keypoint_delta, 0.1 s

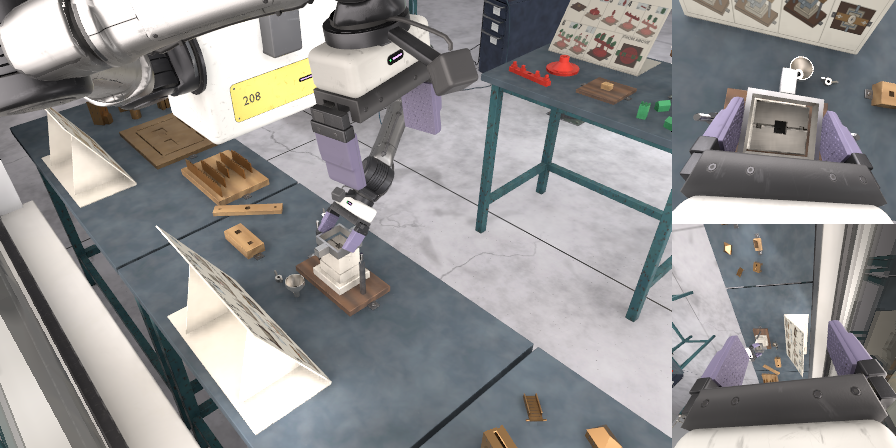R 30 262 458, 13 99 0, -71 9 -69, 94. L -48 870 1077, -55 70 -45, -62 1 78, 86. Base. Camera 1016, -4 61 79, 100 6 0

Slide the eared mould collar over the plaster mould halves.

L500500500508500490492501510 B500500500
